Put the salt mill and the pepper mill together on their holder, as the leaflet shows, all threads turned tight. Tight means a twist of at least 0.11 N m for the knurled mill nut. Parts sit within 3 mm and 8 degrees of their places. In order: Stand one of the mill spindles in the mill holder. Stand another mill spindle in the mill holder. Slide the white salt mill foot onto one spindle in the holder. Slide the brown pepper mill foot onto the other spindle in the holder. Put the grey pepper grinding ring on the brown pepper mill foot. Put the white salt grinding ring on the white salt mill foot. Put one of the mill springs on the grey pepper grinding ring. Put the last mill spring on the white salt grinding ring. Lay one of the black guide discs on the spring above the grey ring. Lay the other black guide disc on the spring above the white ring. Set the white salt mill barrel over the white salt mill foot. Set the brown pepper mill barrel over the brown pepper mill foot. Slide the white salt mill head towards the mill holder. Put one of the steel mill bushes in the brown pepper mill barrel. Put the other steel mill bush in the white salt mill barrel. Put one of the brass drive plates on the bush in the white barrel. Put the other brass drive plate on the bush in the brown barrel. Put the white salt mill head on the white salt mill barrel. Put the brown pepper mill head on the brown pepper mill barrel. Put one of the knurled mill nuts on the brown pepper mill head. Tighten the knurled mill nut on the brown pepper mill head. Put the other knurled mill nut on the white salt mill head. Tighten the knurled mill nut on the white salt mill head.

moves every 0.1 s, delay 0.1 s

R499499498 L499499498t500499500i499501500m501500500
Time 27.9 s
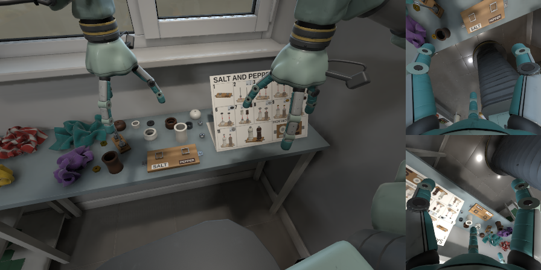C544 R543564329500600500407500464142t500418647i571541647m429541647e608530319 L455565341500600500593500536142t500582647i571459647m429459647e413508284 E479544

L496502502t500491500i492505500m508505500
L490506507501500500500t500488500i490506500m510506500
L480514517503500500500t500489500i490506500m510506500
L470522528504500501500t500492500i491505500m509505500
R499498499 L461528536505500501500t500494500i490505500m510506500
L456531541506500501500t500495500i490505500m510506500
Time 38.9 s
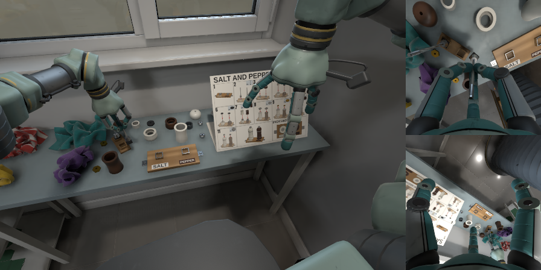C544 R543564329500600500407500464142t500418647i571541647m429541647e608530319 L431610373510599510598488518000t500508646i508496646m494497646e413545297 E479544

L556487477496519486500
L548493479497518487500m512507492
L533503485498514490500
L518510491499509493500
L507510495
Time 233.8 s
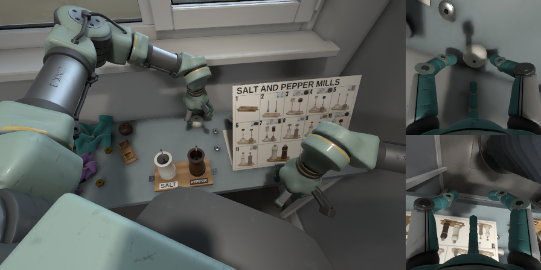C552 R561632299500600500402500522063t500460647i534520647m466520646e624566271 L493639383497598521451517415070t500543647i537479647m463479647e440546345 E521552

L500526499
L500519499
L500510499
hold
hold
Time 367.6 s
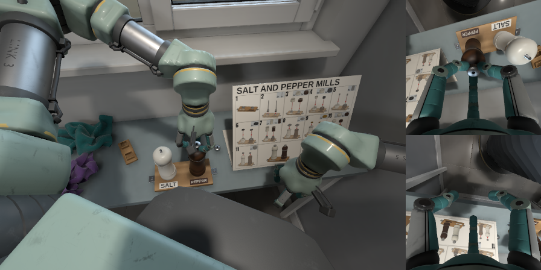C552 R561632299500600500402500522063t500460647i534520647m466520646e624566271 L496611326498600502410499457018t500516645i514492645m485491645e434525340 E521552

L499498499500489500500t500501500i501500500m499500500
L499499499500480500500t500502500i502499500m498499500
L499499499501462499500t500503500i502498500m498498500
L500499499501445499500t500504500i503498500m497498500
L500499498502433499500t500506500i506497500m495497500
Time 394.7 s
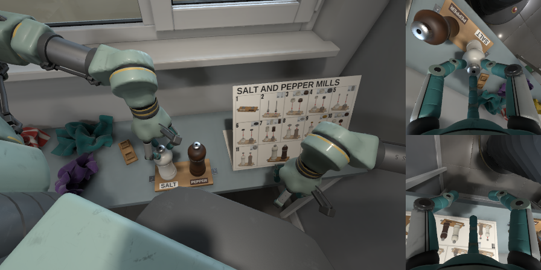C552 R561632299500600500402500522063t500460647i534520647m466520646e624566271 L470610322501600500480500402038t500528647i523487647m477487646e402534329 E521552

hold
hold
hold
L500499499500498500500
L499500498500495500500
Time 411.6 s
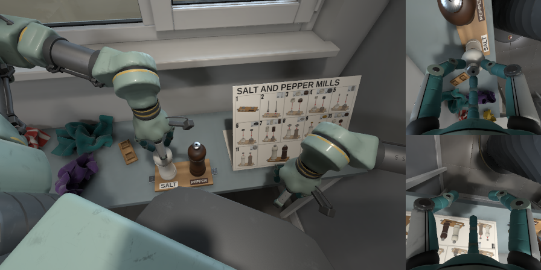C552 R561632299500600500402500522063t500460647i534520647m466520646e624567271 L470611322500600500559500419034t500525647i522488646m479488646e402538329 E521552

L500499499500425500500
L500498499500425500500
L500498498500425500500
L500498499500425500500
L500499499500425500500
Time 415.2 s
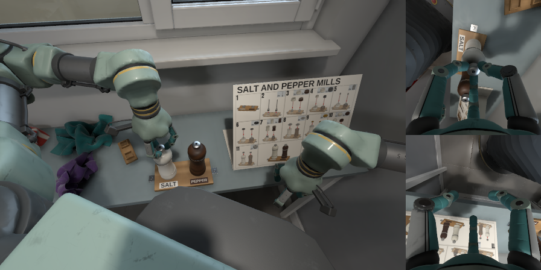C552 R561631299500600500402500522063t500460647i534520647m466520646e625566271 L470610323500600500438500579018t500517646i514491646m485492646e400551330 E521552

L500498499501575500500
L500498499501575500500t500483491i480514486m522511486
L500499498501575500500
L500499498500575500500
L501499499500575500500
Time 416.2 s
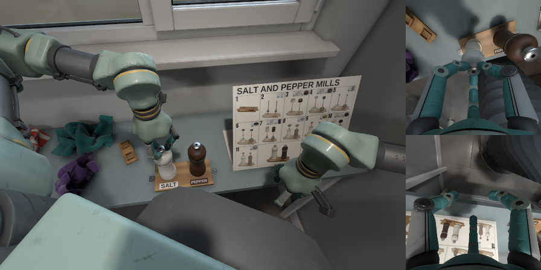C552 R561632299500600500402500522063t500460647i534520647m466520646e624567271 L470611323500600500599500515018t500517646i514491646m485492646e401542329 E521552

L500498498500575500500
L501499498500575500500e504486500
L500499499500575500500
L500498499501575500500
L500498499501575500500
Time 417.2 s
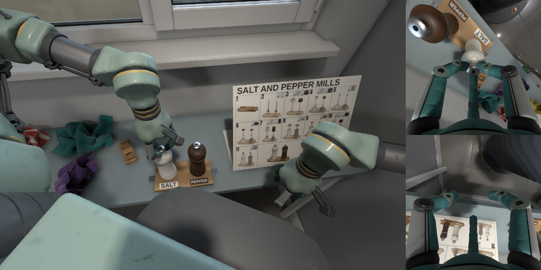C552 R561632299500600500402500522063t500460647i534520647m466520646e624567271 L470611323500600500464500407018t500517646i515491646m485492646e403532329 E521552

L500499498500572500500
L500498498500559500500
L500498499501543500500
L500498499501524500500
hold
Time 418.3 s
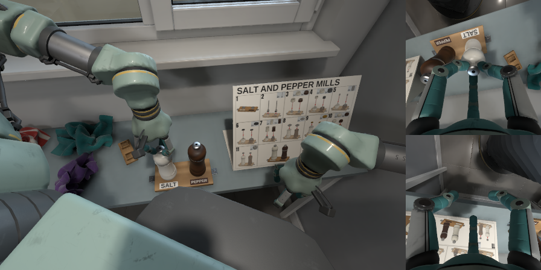C552 R561632299500600500402500522063t500460647i534520647m466520646e624567271 L470611323500600500408500460018t500517646i515492646m485492646e404529328 E521552

L501498498500489500500t500502500i501499500m499499500
L501499499500480500500t500503500i502499500m498499500
L500499499500463500500t500504499i503499499m497499499e501504501
L500499499500446500500t500505500i505497500m495497500
L500499499500433500500
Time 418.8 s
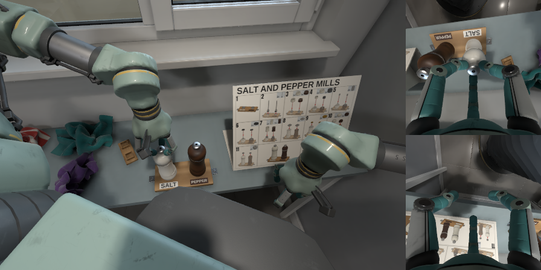C552 R561632299500600500402500522063t500460647i534520647m466520646e624567271 L470611323500600500423500437026t500522646i518491646m483490646e404530329 E521552

L500499499500427500500m496498501
L500499499500425500500
L500499499500425500500
L500499498500425500500e499511502
L500499498500425500500
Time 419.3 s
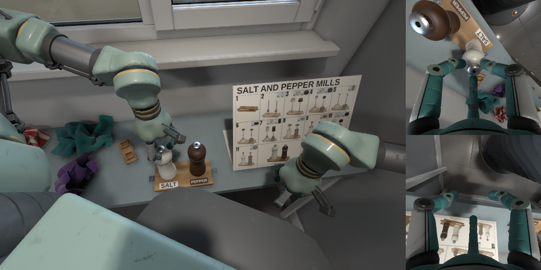C552 R561631299500600500402500522063t500460647i534520647m466520646e624566271 L470611323500600500512500401034t500525646i522488647m479488647e403535329 E521552

L500498498500425499500
L500499499500425499500
L500499499500425500500
L500499499500425500500e501511502
L500499499500425500500
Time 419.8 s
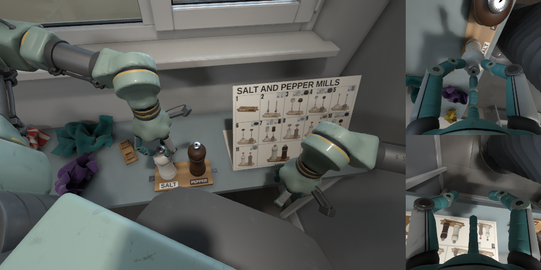C552 R561632299500600500402500522063t500460647i534520647m466520646e624567271 L470611323500600500592500460034t500525646i522488647m478488647e401540330 E521552

L501498499500425500500
L500499498500425500500
L500499498500425500500
L500499499500425500500e500511501
L500499499500424500500
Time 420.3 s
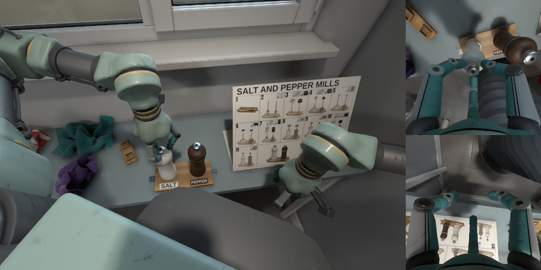C552 R561632299500600500402500522063t500460647i534520647m466520646e624567271 L470612323500600500581500559034t500525646i522488647m478488647e401546330 E521552

L501498499500424500500
L501499499500425500500
L500499499500425500500
L500499498500425500500e500512501
L500499499500425500500
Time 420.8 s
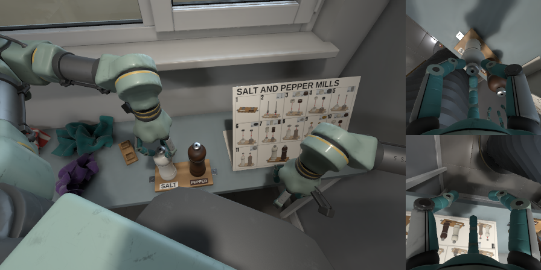C552 R561633299500600500402500522063t500460647i534520647m466520646e624567271 L470612323500600500490500599034t500525646i522488647m478488647e401551330 E521552

L500498498500425500500
L500498499500425500500
L500499499500425500500e501513500
L500499499500425500500
L501499499500427500500
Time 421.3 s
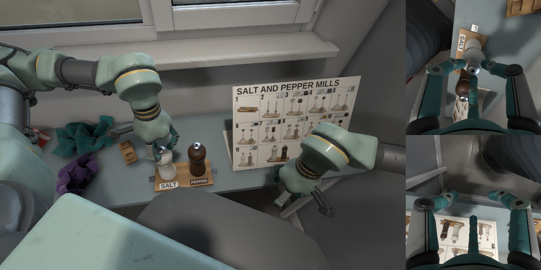C552 R561632299500600500402500522063t500460647i534520647m466520646e624567271 L470612323500600500409500542034t500525646i522488647m478488647e401556330 E521552

L501499499500441500500
L501499498500458500500
L500499498500476500500
hold
hold
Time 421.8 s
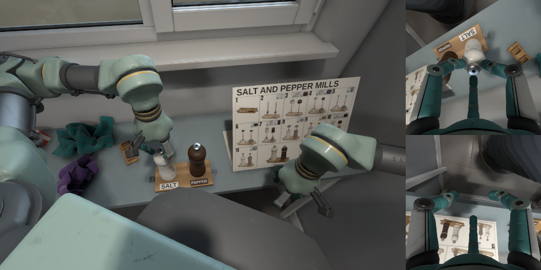C552 R561633299500600500402500522063t500460647i534520647m466520646e624567271 L470612323500600500403500476034t500525646i522488647m478488647e401560330 E521552

L500498499
hold
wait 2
L500499499500502500500t500497500i496502500m504502500
L500499499501505500500t500496500m505503500
L500499499501511500500i496502500
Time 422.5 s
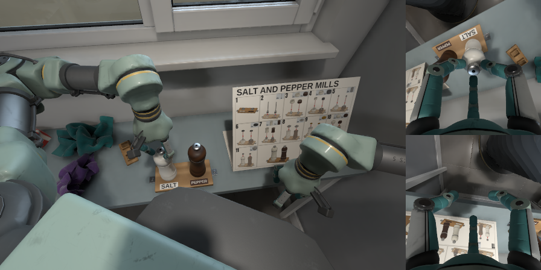C552 R561633299500600500402500522063t500460647i534520647m466520646e624567271 L470612323500600500403500476029t500523646i520489647m481489647e401560329 E521552

L501499499500520500500t500496501i495502500m504502500
L501499499500537500500t500501500i499500499m501501499
L501499499500554500500t500493498i491505496m510505496
L500498498500567500500t500485492i481511488m520511488
L500498498500573500500t500477487i473516481m528516480
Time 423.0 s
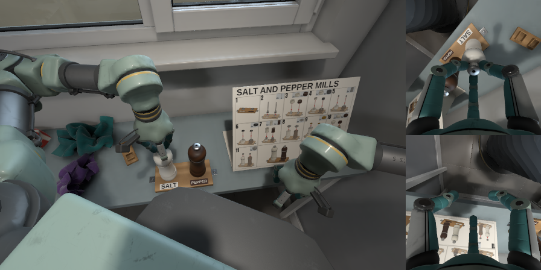C552 R561633299500600500402500522063t500460647i534520647m466520646e624567271 L470612323500600500404500528020t500519646i515491645m486492646e401558330 E521552

L500498498500575500500t500478488
L500498499501575500500t500479489m526515482e501484501
L500498499501575500500t500480489
L500498499501575500500i475516483
L500498499500575500500
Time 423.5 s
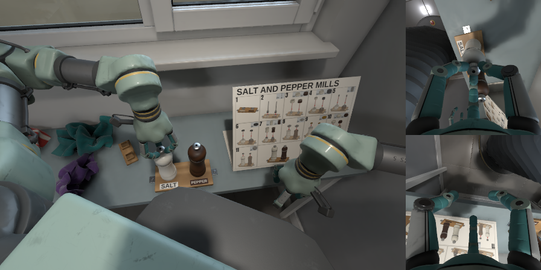C552 R561633299500600500402500522063t500460647i534520647m466520646e624567271 L470612323500600500476500597018t500518645i514491645m486493645e400551330 E521552

L500498499500575500500
L500499499500575500500e501485500
L500499499501575500500
L501499499501575500500
L501498498501575500500
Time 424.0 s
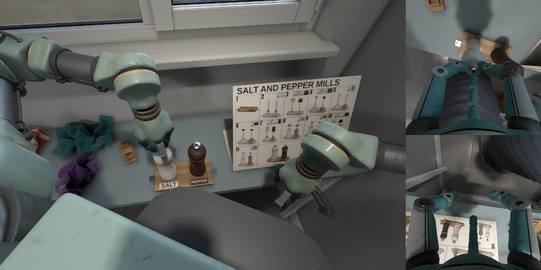C552 R561632299500600500402500522063t500460647i534520647m466520646e624566271 L470611323500600500571500570018t500518645i514491645m486493645e401545329 E521552

L501498498501576500500
L500498499501576500500
L500498499500575500500e505487501
L500498499500574501500m527514481
L501498499500573500500
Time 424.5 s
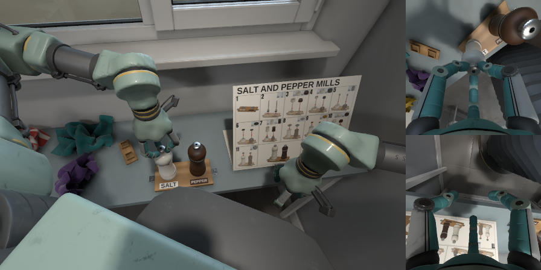C552 R561632299500600500402500522063t500460647i534520647m466520646e625567271 L470612323500600500596500474018t500518645i514491645m486493645e401541330 E521552

L501499499501571500500
L500499498501569500500e504488500
L500499498501566500500
L500499499500563500500
L500499499500561500500
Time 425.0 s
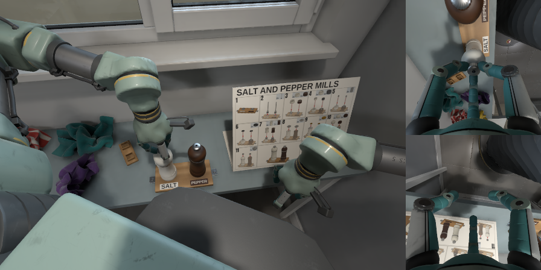C552 R561633299500600500402500522063t500460647i534520647m466520646e624568271 L470613323500600500527500404018t500518645i514491645m486492645e402537330 E521552

L500498499500558500500
L501498498500556500500
L500498498500554501500e506488501
L501498499501552500500
L500498499501550500500
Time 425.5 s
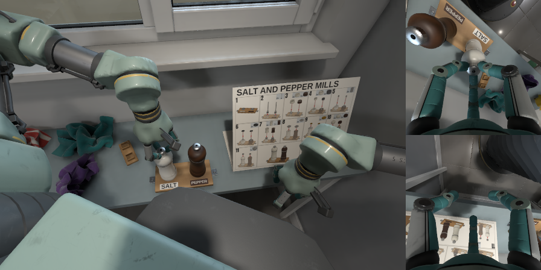C552 R561633299500600500402500522063t500460647i534520647m466520646e624567271 L470613323500600500459500409018t500518645i514491645m486492645e403533329 E521552

L500498499500547500500
L500498498500544501500
L500498499500540501500
L501498499500533500500
L500499499500526500500
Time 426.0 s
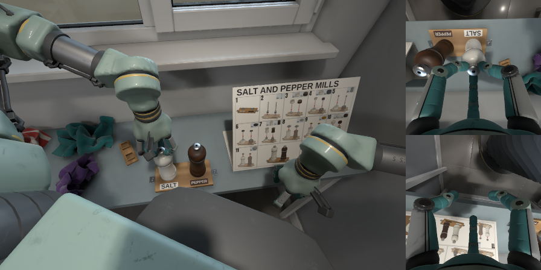C552 R561633299500600500402500522063t500460647i534520647m466520646e624567271 L470613323500600500415500448018t500518645i514491645m486492645e404530329 E521552

L500498498500516500500
hold
Li475517482m527514482
hold
hold
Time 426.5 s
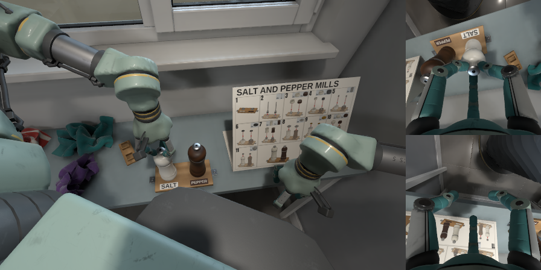C552 R561633299500600500402500522063t500460647i534520647m466520646e624567271 L470613322500600500408500460018t500518645i515492645m487492645e404530329 E521552

L500498499500498500500t500484492i480513487m520511487
L500498499500495500500t500495498i493504497m507504497
L500498499500489500500t500501500i500499500m499500500
L500499499500480500500t500502500i501499500m498499500
L501499499500463500500t500503500i502498500m497498500e500505502
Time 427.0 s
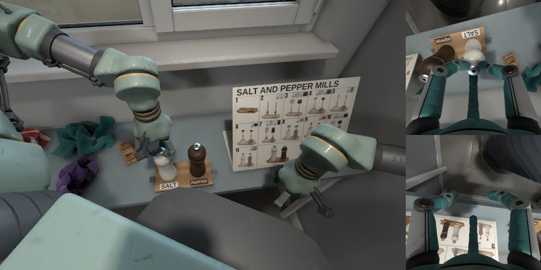C552 R561633299500600500402500522063t500460647i534520647m466520646e624567271 L470613323500600500413500451022t500520646i516490646m485491646e404530329 E521552

L500499499500445500500t500503499i503499499m497498499
L500499499500433500500
L500499499500427500500t500500499i502499500
L500499499500426500500t500499500e498511501
L500499499500425500500t500501501i502499501m497499501
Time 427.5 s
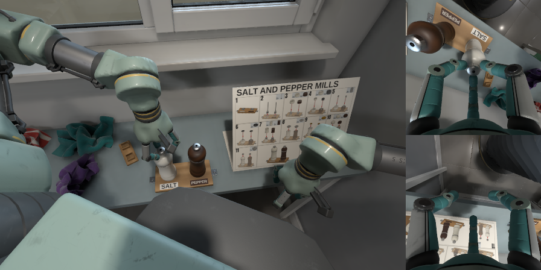C552 R561633299500600500402500522063t500460647i534520647m466520646e624568271 L470613323500600500481500402028t500523645i519489645m482489645e403535329 E521552

L500499499500425500500t500502501i502498501m497498501
L501498499500425500500i502498501m497498501
L500498498500425500500t500502501i502499501
L500499498500425500500
L500499498500425500500
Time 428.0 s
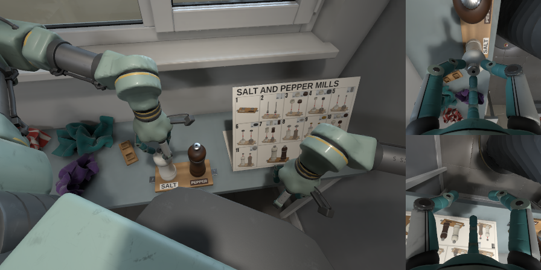C552 R561633299500600500402500522063t500460647i534520647m466520646e624567271 L470612323500600500575500434034t500525646i521488647m479488646e402539330 E521552

L500499499500425500500e499511501
L500499499500425500500
L500499499500425500500
L500499499500425500500
L501499499500424500500
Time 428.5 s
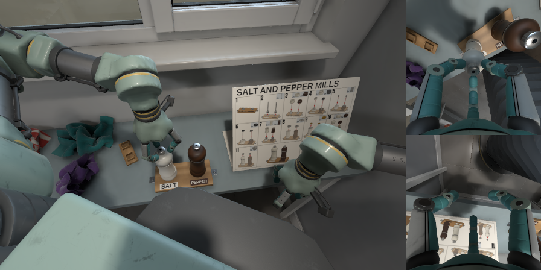C552 R561633299500600500402500522063t500460647i534520647m466520646e624567271 L470613323500600500595500531034t500525647i522488647m479487646e401545330 E521552

L501498499500424500500
L500498499500425500500e499510500
L500499499500425500500
L500499498500425500500
L500498498500425500500
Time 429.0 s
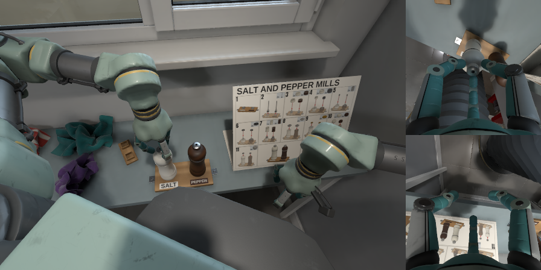C552 R561632299500600500402500522063t500460647i534520647m466520646e624567271 L470611323500600500511500599034t500525647i522488647m479487646e400548330 E521552

L500498499500425500500
L500499499500427500500
L500499499500432500500
L501499499500446500500
L501499498500463500500
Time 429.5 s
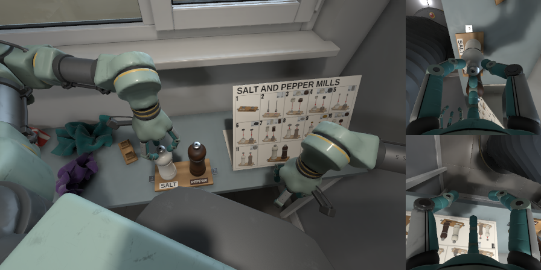C552 R561632299500600500402500522063t500460647i534520647m466520646e625566271 L470611323500600500431500573034t500525647i522488647m479487646e400554330 E521552

L501499498500479500500
hold
hold
hold
hold
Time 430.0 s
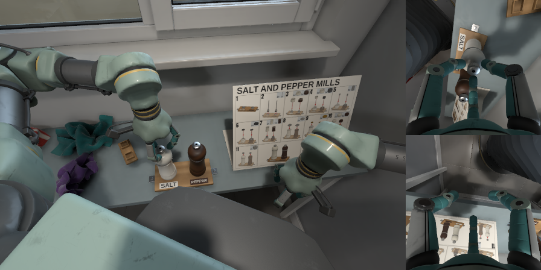C552 R561632299500600500402500522063t500460647i534520647m466520646e624566271 L470611323500600500419500559034t500525647i522488647m479487646e401555330 E521552

L500499499500502500500t500496500i496502500m502502501
L500499499500505500500t500495500i495503500m503502501
L500499499500511500500t500495500
L500498499500518500500t500495500i496502500m505503500
L500498499500527500500t500496499i495503498m505503498
L500498499501534500500t500488495i485509492m515509492
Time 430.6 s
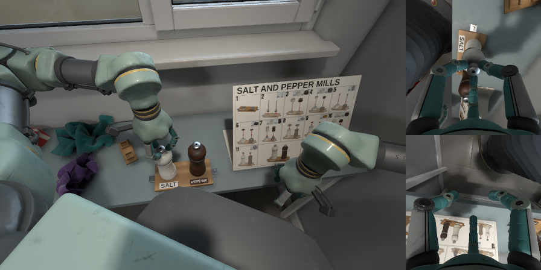C552 R561632299500600500402500522063t500460647i534520647m466520646e624566271 L470611323500600500431500572023t500519647i517490647m483490647e400554330 E521552

L500499499501537500500t500484492i479512487m521512488
L500499499501539500500i481511489m519511489
L501498499500539500500i482512489m520510489
L501498499500539500500
L501498499500539500500t500485492i483513489m521509488
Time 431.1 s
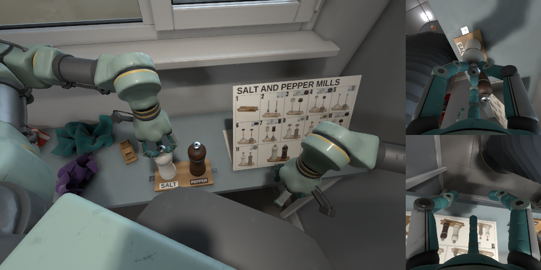C552 R561632299500600500402500522063t500460647i534520647m466520646e625566271 L470611323500600500477500597019t500518646i514491646m483492646e400552330 E521552

L500498499500539500500t500484492i482513488m522509488
L500498498501539500500i482514488
L500498498501539500500t500483491i481514487m523510486e501490500
L500498498501539500500i480515486m524511486
L501498499500539501500t500482491
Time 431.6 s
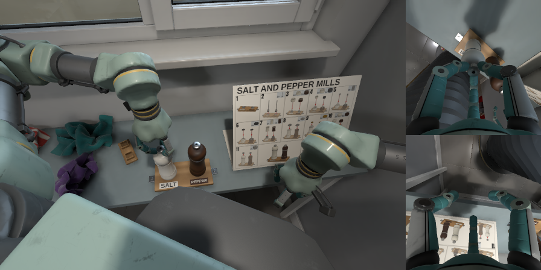C552 R561631299500600500402500522063t500460647i534520647m466520646e625566271 L470610323501600500531499595019t500517646i514491646m484492646e400548329 E521552

L501498499500539501500t500481490i479515485m525511485
L501498499500539500500i478516484m525511484
L500498499500539500500
L500498498500539500500t500481489m526512484
L500498499500539500500t500480489i477516483
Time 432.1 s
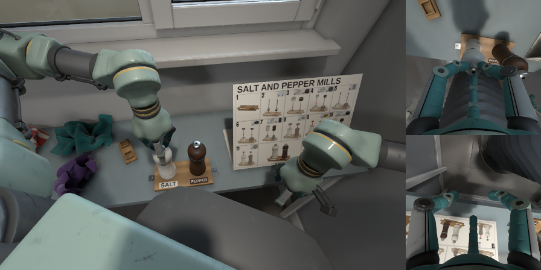C552 R561630299500600500402500522063t500460647i534520647m466520646e625566271 L470610323500600500579500562019t500517646i514491646m484492646e401545329 E521552

L500498499501539500500m526512483
L500498499501539500500t500479488i476517482m527513482
L500498498500539500500e503492501
L500498498500539500500i475517482
L501498499500540500500
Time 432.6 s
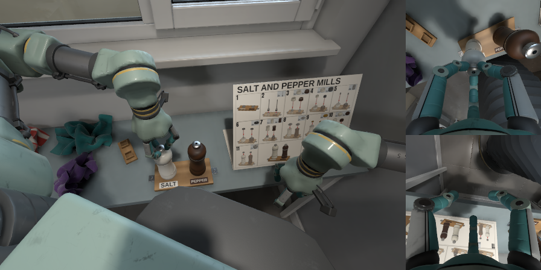C552 R561631299500600500402500522063t500460647i534520647m466520646e625566271 L470611323500600500598500517018t500517645i514491646m484492646e401543329 E521552

L500499499500540500500i476518482m528512482
L501499499500540500500i477519482
L500499499500539500500
L500498498501538500500i479521482m530509481
L500499499500495500500
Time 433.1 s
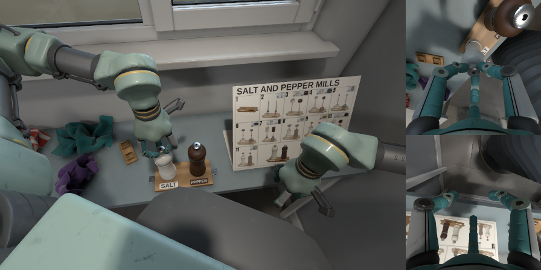C552 R561632299500600500402500522063t500460647i534520647m466520646e624567271 L470612323500600500593500464018t500517645i511488645m482495646e401542329 E521552

Li481524482m532507481
hold
hold
Li477522481m529508482
hold
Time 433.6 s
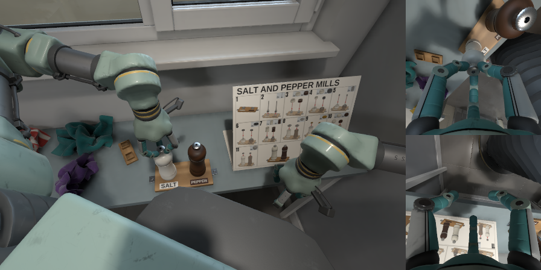C552 R561632299500600500402500522063t500460647i534520647m466520646e624567271 L470612323500600500598500478018t500517645i514491646m485492645e401543330 E521552

L500499499500503500500
L500499499500506500500
L500499499500509500500
L500499498500510500500
L500499499500500500500
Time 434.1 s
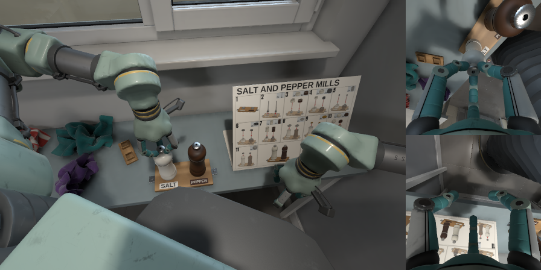C552 R561632299500600500402500522063t500460647i534520647m466520646e624567271 L470612323500600500596500471018t500517645i514491646m485492645e401543330 E521552

hold
hold
hold
hold
hold
L500499499500503500500
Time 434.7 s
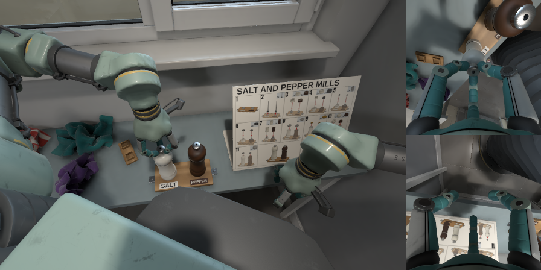C552 R561632299500600500402500522063t500460647i534520647m466520646e624567271 L470612323500600500597500474018t500517645i515492646m486491645e401543330 E521552

L500499499500506500500
L500499499500509500500
L500499499500509500500
L500499499500507500500
L500499499500497500500
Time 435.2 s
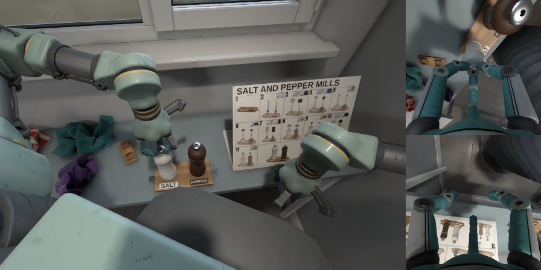C552 R561632299500600500402500522063t500460647i534520647m466520646e624567271 L470612323500600499594500466018t500517645i514491646m485492645e401543329 E521552

hold
hold
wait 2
L500498499t500489495i487511492m515505493
Lt500501500i499500500m501500500
L500497499t500502500i501499500m499499500
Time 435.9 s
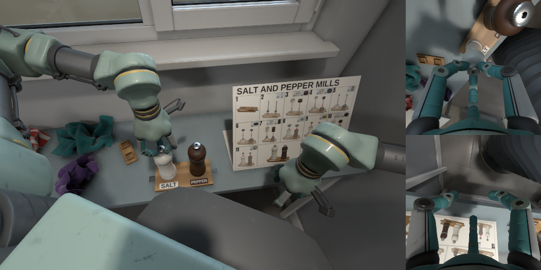C552 R561632299500600500402500522063t500460647i534520647m466520646e624567271 L470612323500600499596499471019t500518646i515491646m485491646e401543329 E521552

L500496498t500502500i502499500m498498500
L500490498t500503499i503499499m498498499
L500482498t500505500i506497500m495497500
L501466499t500506500
L501450499t500504501m496498501
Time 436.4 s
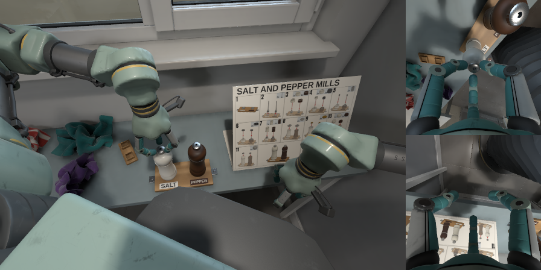C552 R561632299500600500402500522063t500460647i534520647m466520646e624567271 L470607323500600499595499470031t500524646i520488646m480488646e400540329 E521552

L501438499
L500432498
L500431498i501500500m499499500
L500430498
L501433498e505463490
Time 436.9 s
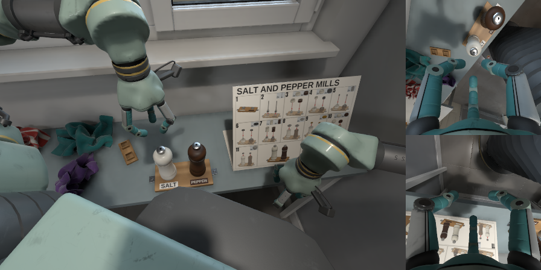C552 R561632299500600500402500522063t500460647i534520647m466520646e624567271 L470581323501600500595499470036t500526646i522487646m478487646e400527325 E521552

L501438497501500501500
L501450498
L500464498
L500479498
hold
